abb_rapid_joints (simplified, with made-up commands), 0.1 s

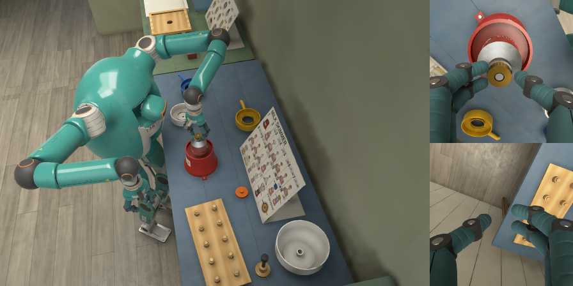R joints 115 108 -99 117 110 -91 -30, 331 -417 322, -1 1 -100, 50 87 0, 24, tips 0 -21 145, 12 20 146, -12 20 146. L joints 105 43 -86 118 -82 76 -92, 332 30 215, 0 0 -100, -99 12 0, 31, tips 0 25 146, 12 -24 147, -12 -24 147. Torso joints 487. Base. Camera 862 -899 1470, -27 57 -78, 92 39 -4
T_ROB_R: MoveAbsJ [115.0,107.9,-98.8,116.6,109.7,-90.6,-30.5], v10, fine, tool0;
T_ROB_R: g_MoveTo 23.9;
T_ROB_R: Set_thumb [0.0,-21.1,145.0];
T_ROB_R: Set_index [11.5,20.1,146.1];
T_ROB_R: Set_middle [-11.5,19.7,146.1];
T_ROB_L: MoveAbsJ [104.6,43.4,-85.9,118.5,-81.6,76.0,-91.7], v10, fine, tool0;
T_ROB_L: g_MoveTo 31.5;
T_ROB_L: Set_thumb [0.0,24.7,145.5];
T_ROB_L: Set_index [11.5,-23.6,146.5];
T_ROB_L: Set_middle [-11.5,-24.1,146.8];
Set_torso [486.7];
Set_base [0.0,0.0,0.0];

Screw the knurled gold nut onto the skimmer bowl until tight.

T_ROB_R: MoveAbsJ [115.3,108.2,-98.5,116.7,109.8,-90.8,-30.5], v20, fine, tool0;
T_ROB_R: g_MoveTo 24.1;
T_ROB_R: Set_thumb [0.0,-21.6,145.1];
T_ROB_R: Set_index [11.5,20.0,146.1];
T_ROB_R: Set_middle [-11.5,20.1,146.0];
T_ROB_L: MoveAbsJ [106.3,43.5,-87.2,118.5,-80.5,74.5,-65.9], v80, fine, tool0;
T_ROB_L: g_MoveTo 31.6;
T_ROB_L: Set_thumb [0.0,24.5,145.5];
T_ROB_L: Set_index [11.5,-23.2,146.4];
T_ROB_L: Set_middle [-11.5,-24.2,146.8];
Set_torso [485.6];
